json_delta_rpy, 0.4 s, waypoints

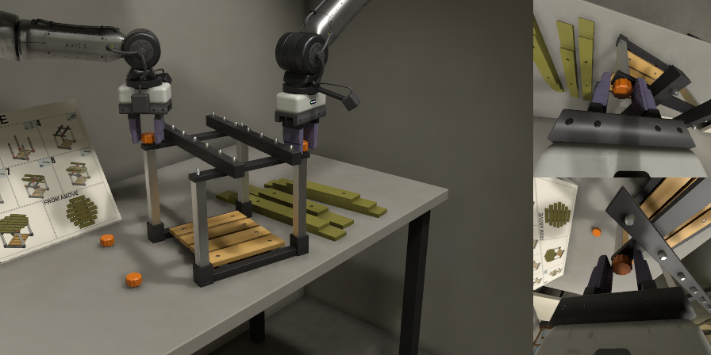R -94 97 974, 0 -1 -100, 54 84 -1, 35. L 115 328 973, 0 0 -100, 36 -93 0, 35. Base. Camera 1052 -291 1317, -81 47 -35, 50 86 -1

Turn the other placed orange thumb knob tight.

{"right": {"position": {"x": 0.6, "y": 0.4, "z": 0.0}, "rotation": {"roll": 0.4, "pitch": 0.2, "yaw": 54.9}}, "left": {"position": {"x": -0.1, "y": -0.5, "z": 0.2}, "rotation": {"roll": 0.0, "pitch": 0.0, "yaw": 53.2}}, "base": {"forward": 0.0, "left": 0.1, "turn_left": 0.0}}
